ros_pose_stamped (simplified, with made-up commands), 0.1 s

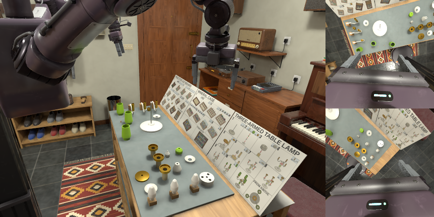R 529 -362 529, 18 11 -98, 53 -85 0, 110. L 529 363 528, 18 -11 -98, -53 -85 0, 110. Base. Camera 34 -782 714, 52 75 -41, 82 -57 1
right_pose: {position: {x: 0.5286, y: -0.3624, z: 0.5286}, orientation: {x: -0.956, y: -0.274, z: -0.101, w: 0.029}}
right_gripper: {position: 0.1100}
left_pose: {position: {x: 0.5286, y: 0.3626, z: 0.5282}, orientation: {x: 0.955, y: -0.276, z: 0.100, w: 0.030}}
left_gripper: {position: 0.1100}
base: {forward: 0.0000, left: 0.0000, turn_left: 0.000}

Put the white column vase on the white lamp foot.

right_pose: {position: {x: 0.5283, y: -0.3625, z: 0.5237}, orientation: {x: -0.956, y: -0.274, z: -0.101, w: 0.029}}
left_pose: {position: {x: 0.5283, y: 0.3625, z: 0.5228}, orientation: {x: 0.955, y: -0.276, z: 0.100, w: 0.030}}
